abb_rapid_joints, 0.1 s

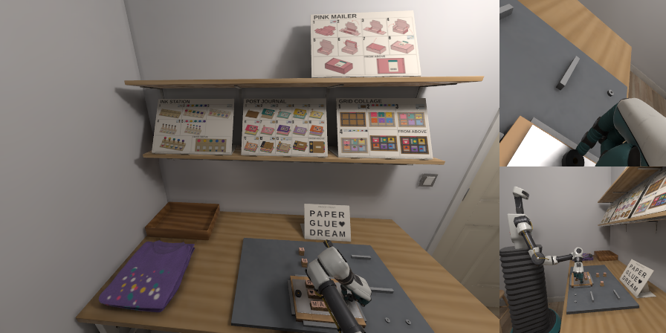R joints 11 25 83 -12 -105 102, 371 -508 59, 0 0 -100, -38 -93 0, 9, tips 15 30 124, 15 63 125, 6 44 62, -10 42 56, -22 41 51. Torso joints 456. Base. Camera 80 -29 757, 90 -24 -37, -26 -96 0
MoveAbsJ [11.4,25.3,82.7,-11.7,-105.0,102.5], vmax, fine, tool0;
g_MoveTo 8.5;
Set_thumb [15.2,30.1,124.1];
Set_index [15.2,62.9,125.2];
Set_middle [6.4,44.4,62.4];
Set_ring [-10.3,42.0,56.4];
Set_little [-21.5,40.9,51.3];
Set_torso [455.7];
Set_base [0.0,0.0,0.0];

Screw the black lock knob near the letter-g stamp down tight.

MoveAbsJ [18.5,23.8,73.8,-12.0,-112.1,114.8], vmax, fine, tool0;
g_MoveTo 0.0;
Set_thumb [16.2,34.1,123.1];
Set_index [16.2,58.9,124.2];
Set_middle [6.4,44.5,62.5];
Set_ring [-10.5,42.3,56.2];
Set_little [-21.5,41.9,51.3];
